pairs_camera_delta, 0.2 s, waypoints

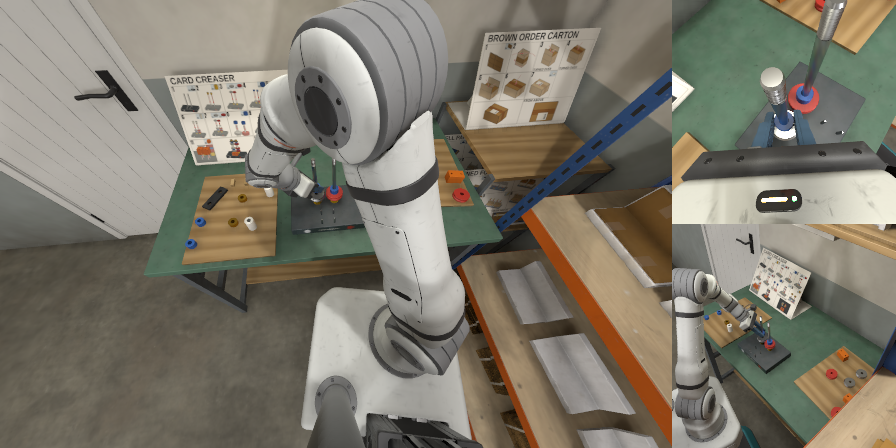R -63 -118 699, 45 1 89, 72 58 -37, 27. Base. Camera 646, 0 -53 -85

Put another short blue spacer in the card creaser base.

position x=+0 y=+8 z=+13 rotation rx=-0.1 ry=-0.1 rz=+0.0 grip=-26 | base forward=+0 left=+0 turn_left=+0.0
